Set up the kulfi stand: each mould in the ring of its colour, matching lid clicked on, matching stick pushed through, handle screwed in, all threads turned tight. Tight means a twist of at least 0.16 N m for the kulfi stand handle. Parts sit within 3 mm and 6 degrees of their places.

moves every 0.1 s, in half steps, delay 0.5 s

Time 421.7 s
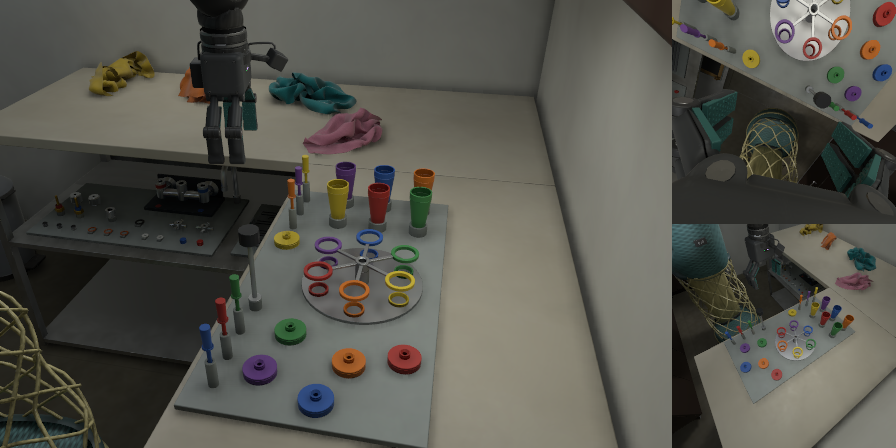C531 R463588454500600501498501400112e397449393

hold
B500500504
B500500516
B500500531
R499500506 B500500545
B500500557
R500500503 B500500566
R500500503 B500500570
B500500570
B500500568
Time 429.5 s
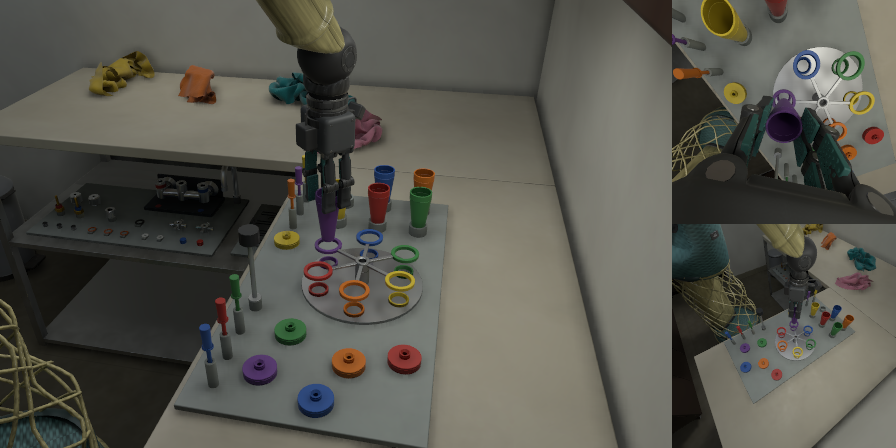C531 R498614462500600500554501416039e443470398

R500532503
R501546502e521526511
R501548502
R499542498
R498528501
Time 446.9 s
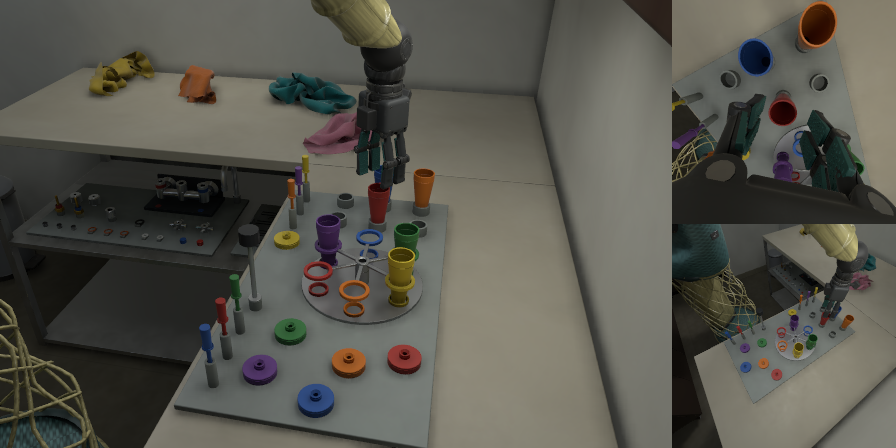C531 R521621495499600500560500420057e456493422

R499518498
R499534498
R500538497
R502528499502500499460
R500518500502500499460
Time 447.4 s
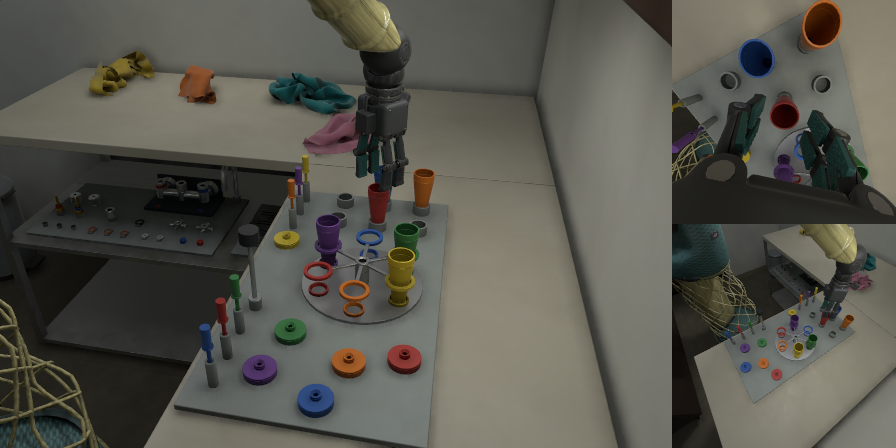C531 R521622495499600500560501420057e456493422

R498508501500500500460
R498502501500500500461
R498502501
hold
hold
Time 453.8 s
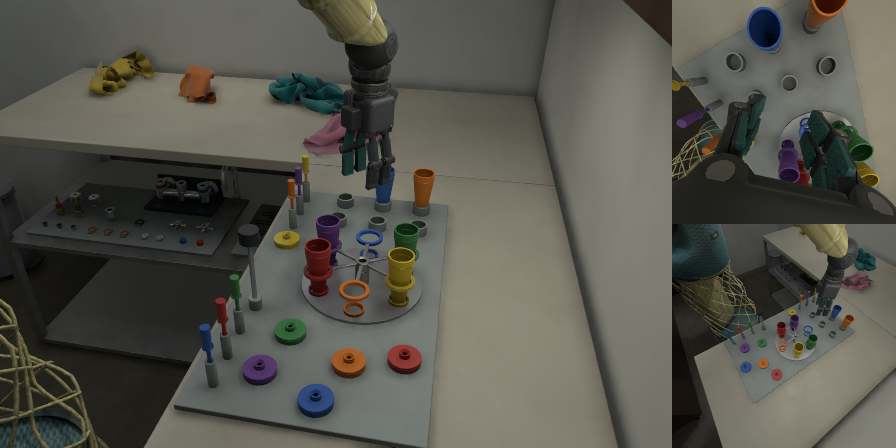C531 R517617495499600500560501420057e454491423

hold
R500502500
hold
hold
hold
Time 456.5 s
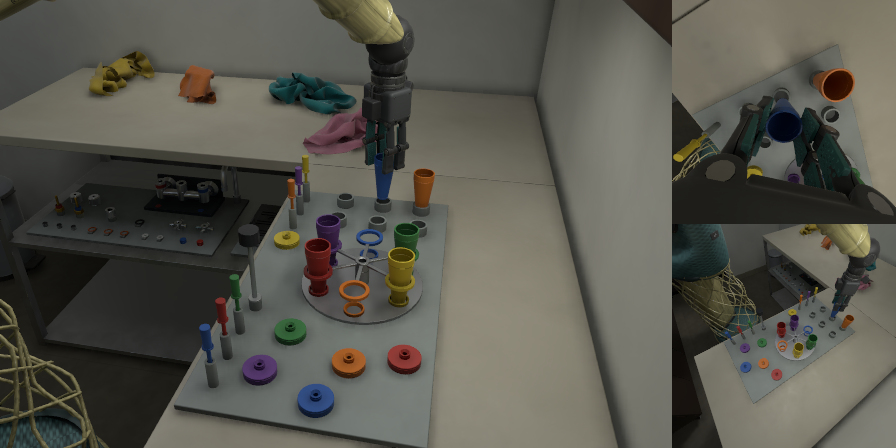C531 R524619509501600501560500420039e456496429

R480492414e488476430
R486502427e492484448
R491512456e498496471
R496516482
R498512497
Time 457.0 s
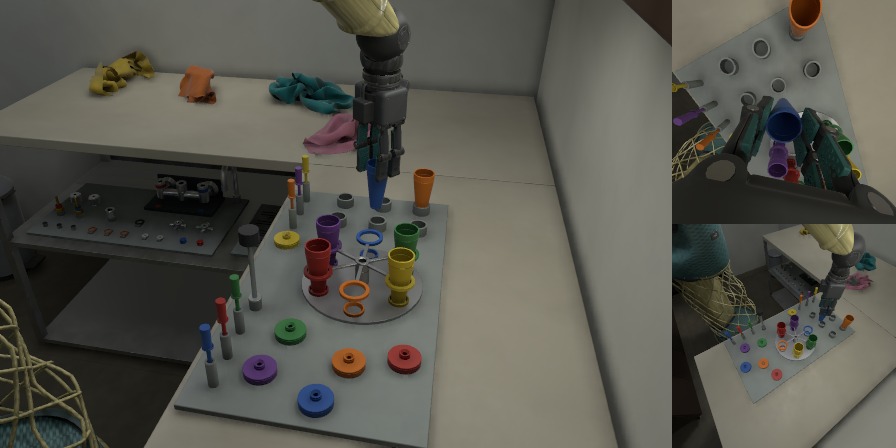C531 R518612479500600501560501420039e452483407

hold
hold
hold
R500500503
hold
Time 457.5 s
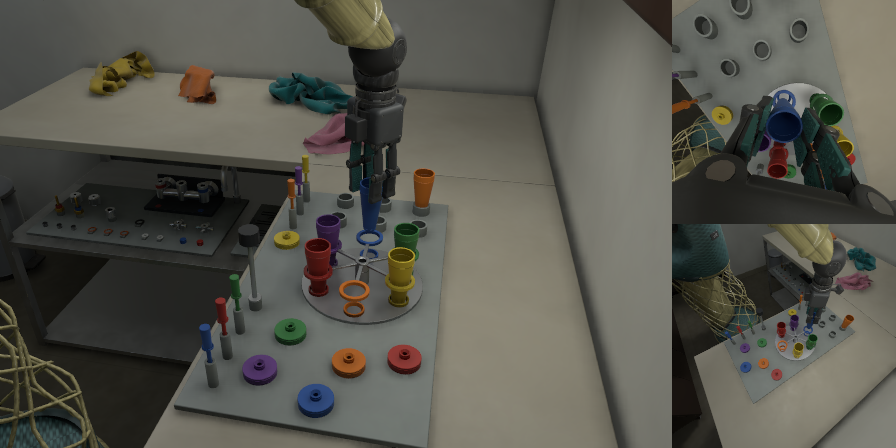C531 R516614469499600501560501420039e451481400

hold
hold
R500514500
R500530500
R500544500
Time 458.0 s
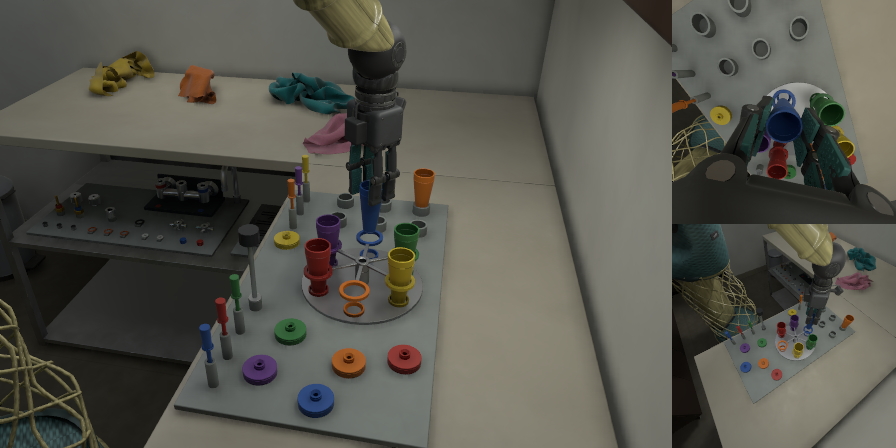C531 R516614469500600500560501420039e451481400

R500550500
R498542501
R498528501
R500516500
R499510498500500500518
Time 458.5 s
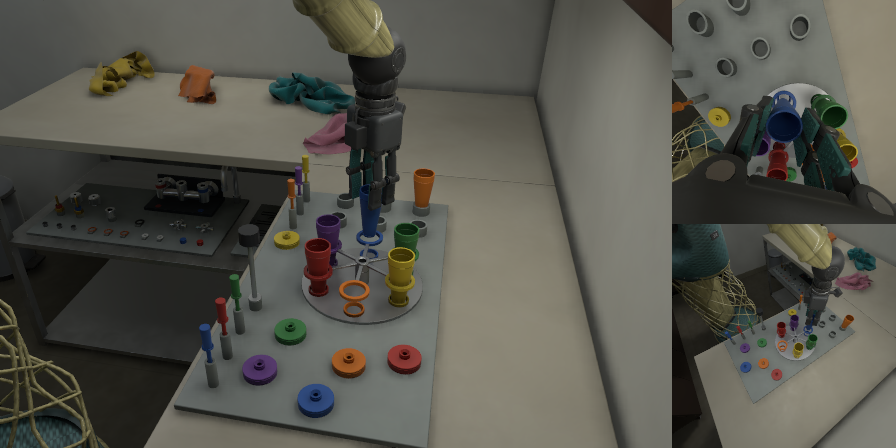C531 R516620469499600500560501420039e453484402

hold
hold
hold
hold
hold
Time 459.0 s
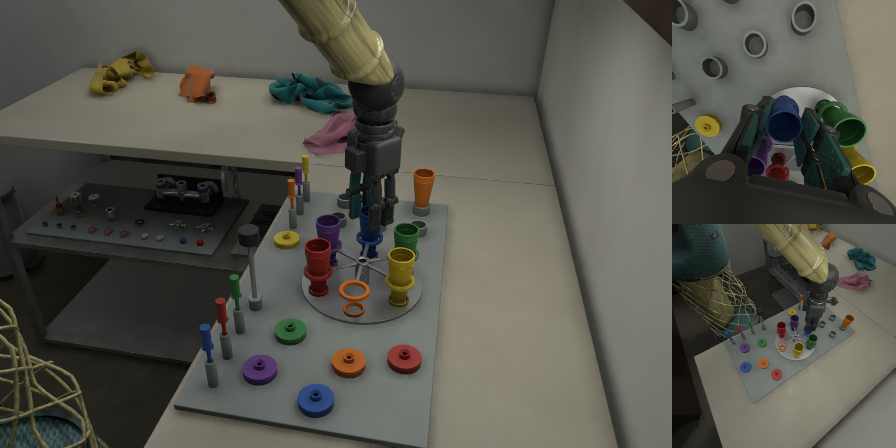C531 R516627469500600500560501420039e455488404

R500496500
R498480501
R501464504e493486491
R516460523e497494502
R533466545e504510525
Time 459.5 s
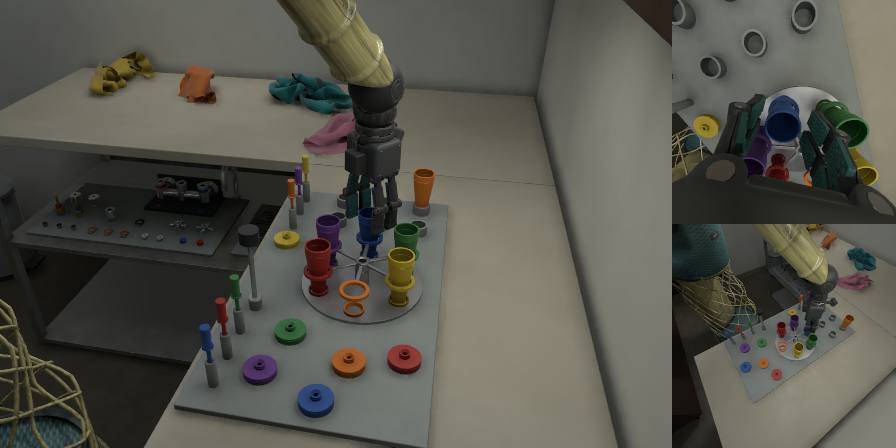C531 R516628469499600500560501420057e455488404

R548480567e513528546
R557490580e519542559
R560494585e520550568
R561494587e520556571
R562496589e517562573
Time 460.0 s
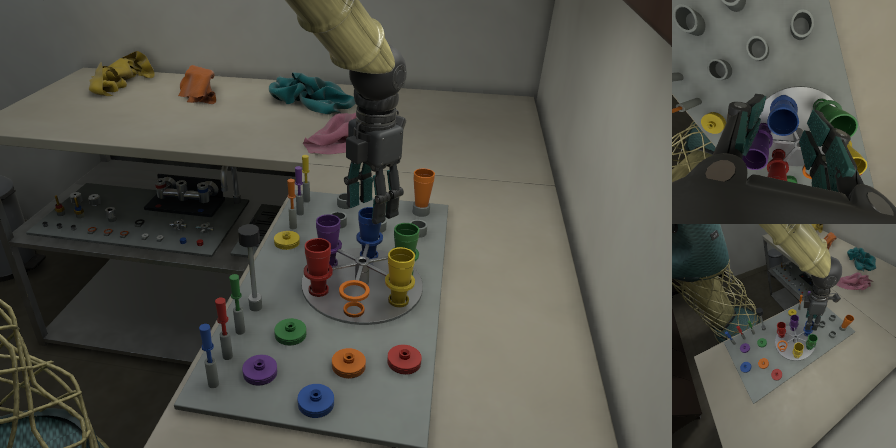C531 R518621472500600501560501420057e455487405

R559500588e512566577
R551504577500500497500e510564568
R541506562
R526514536
R512520516
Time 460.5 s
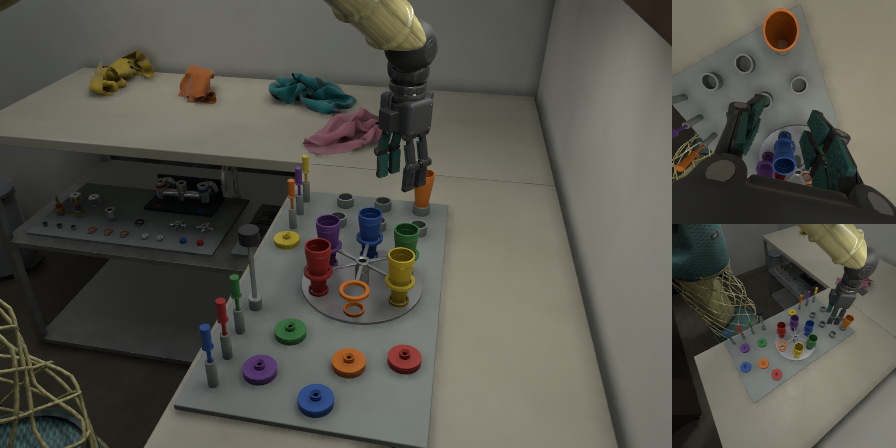C531 R536618496499600500560501420057e460502424

hold
R500502500
hold
hold
hold
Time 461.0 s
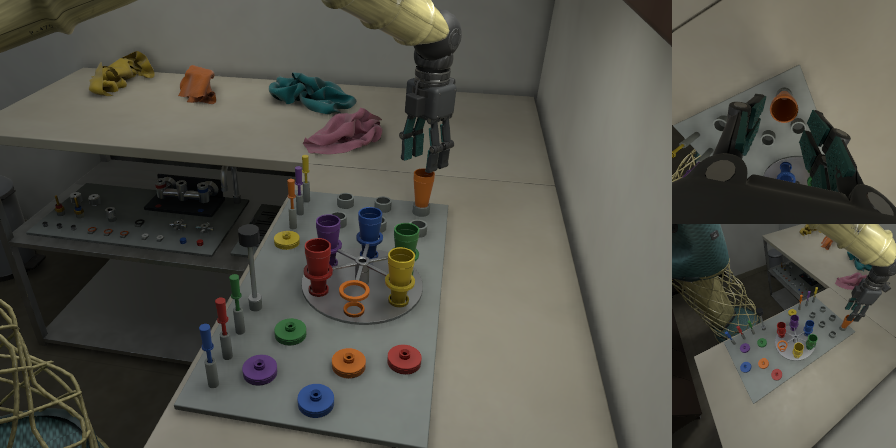C531 R545621510499600500560501420057e462516437

R500518500
R498534501
R499538498
R500530497500500500460
R499518498502500499460
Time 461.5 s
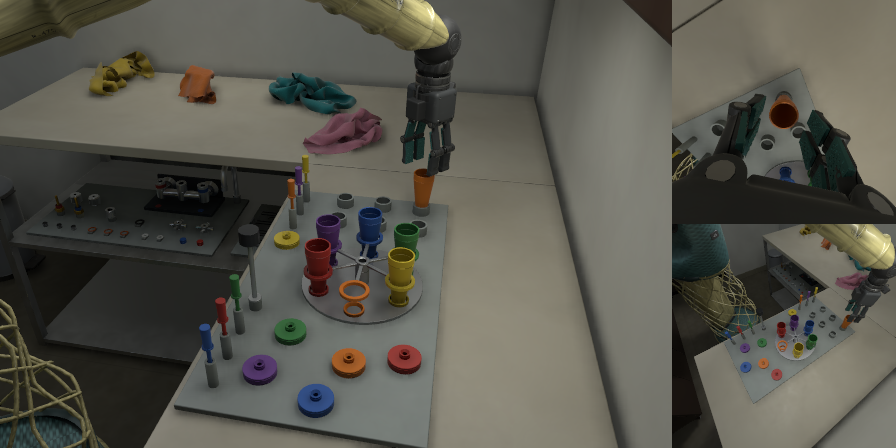C531 R545621510500600500560501420057e462516437

R498508501502500499460
R498502501500500500461
hold
hold
hold
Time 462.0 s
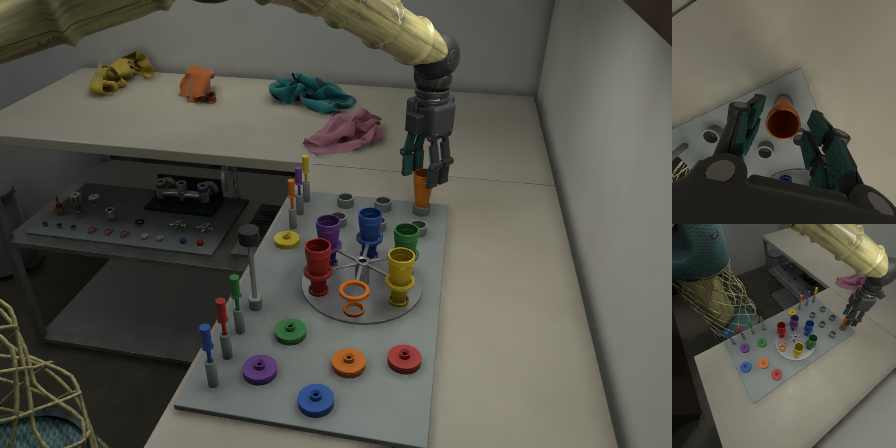C531 R545629510500600501560501420039e463520438

hold
R498484501
R499462498
R494434487
R485420471
R474422447e487422439
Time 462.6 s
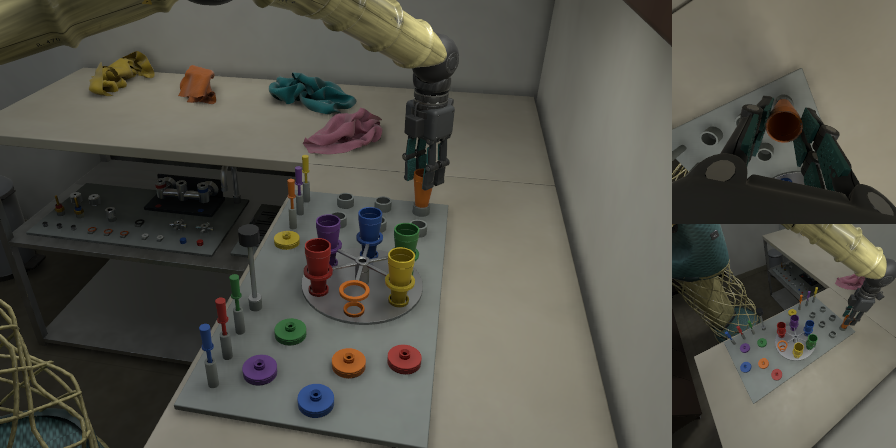C531 R545629510500600501560501420039e463520438

R465436426
R460452414
R457462409
R454472409
R453480405
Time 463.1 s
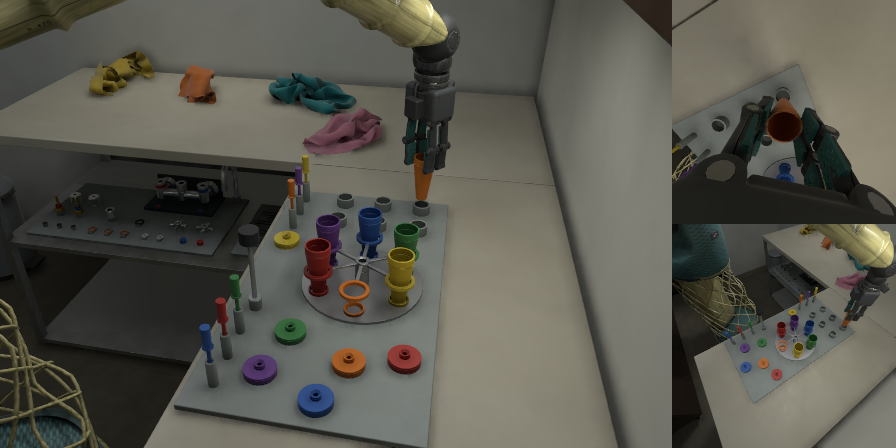C531 R542615506500600501560501420039e460505429

R453484402e477454416
R455488403497500502500e476462415
R453492402e474464419
R453496405
R453500405
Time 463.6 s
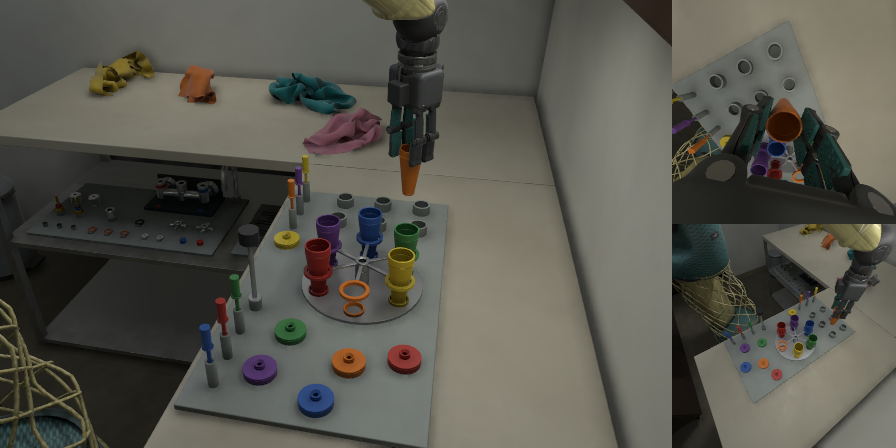C531 R530604479501600501560501420039e454486407

R454504406
R454514406
R458524411e477494432
R466538430
R477546452
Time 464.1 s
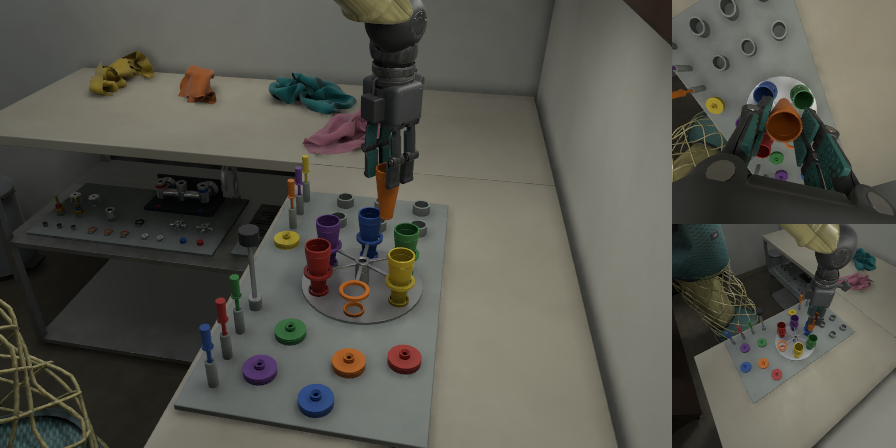C531 R520602455500600501560500420039e446475385

R489542476
R497530492
R497514500
R498502501500500500500
hold
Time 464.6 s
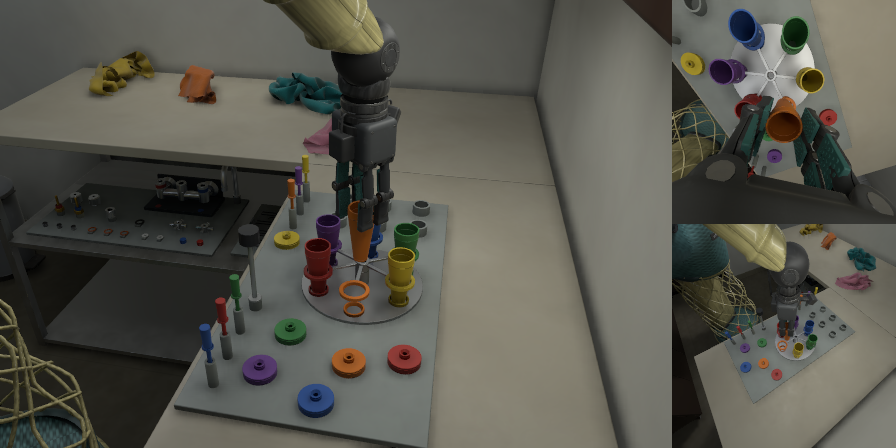C531 R509608433500600500560500420038e441474370

hold
R500500503
hold
hold
hold
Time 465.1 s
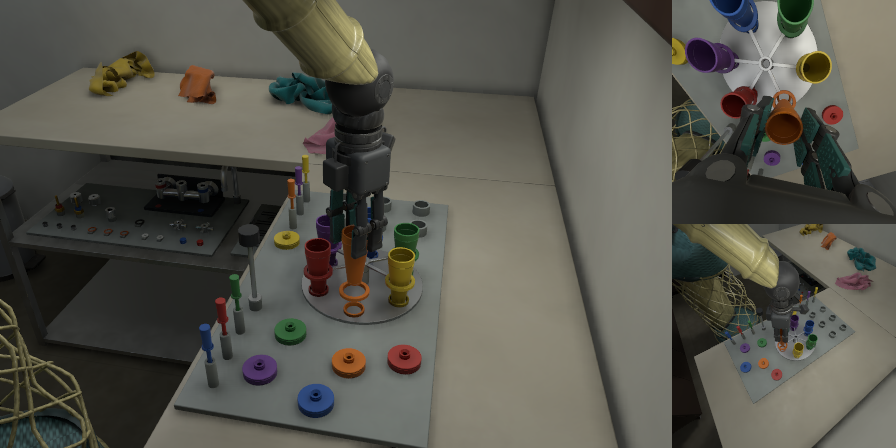C531 R509614430500600500560500420038e443475370

R500516500
R500536500
R500550500
R500552500e523528507
R499540498e518524504
R499528498
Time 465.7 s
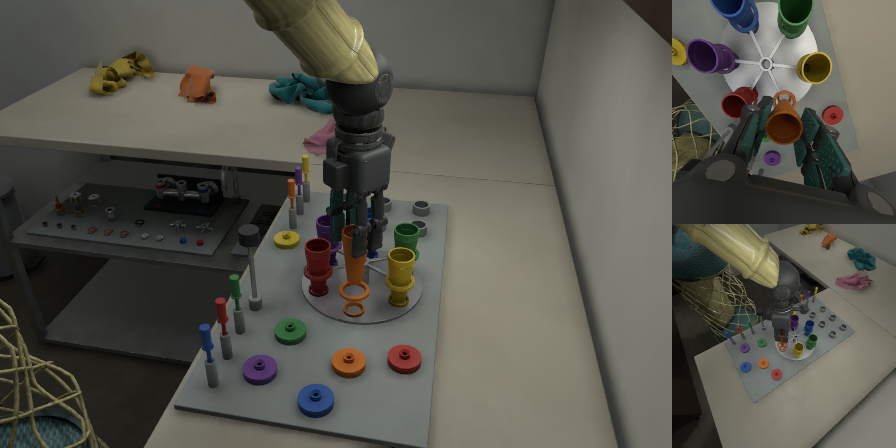C531 R509614431500600500560500420038e443476371

R498516501
R498510501500500500518
R498504501
hold
hold
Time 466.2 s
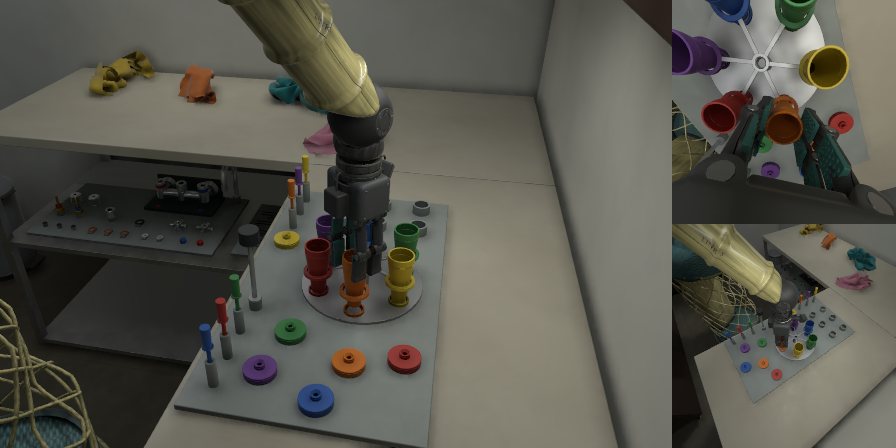C531 R509627430499600500560500420038e449482374

hold
hold
hold
R500480500
R500458500
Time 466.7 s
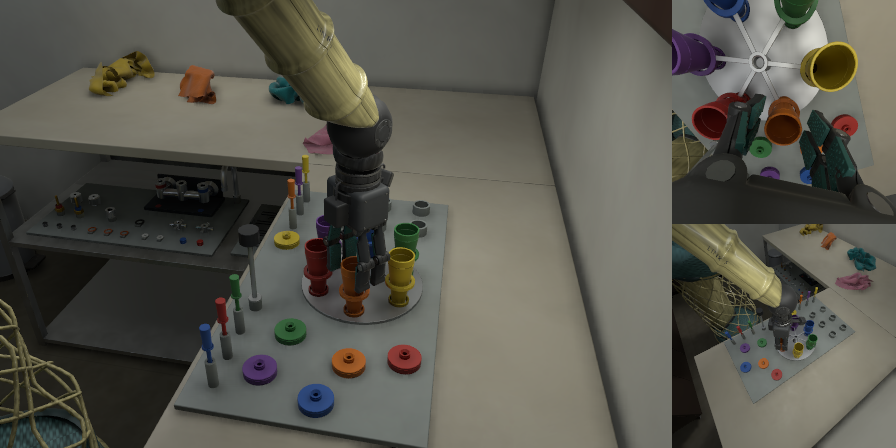C531 R509629431499600500560500420056e449483374

R495440497
R485440491
R462456468e462466458
R438478444498500501473e455468446
R425488434e450466443
R421492432
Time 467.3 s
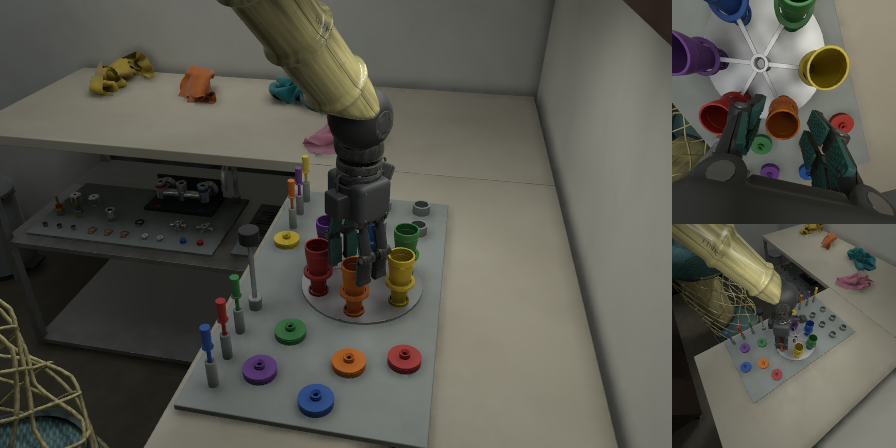C531 R509623430499600500560500420056e446478372

R422494434
R422498434
R427508436e454482455
R434524442
R455546459
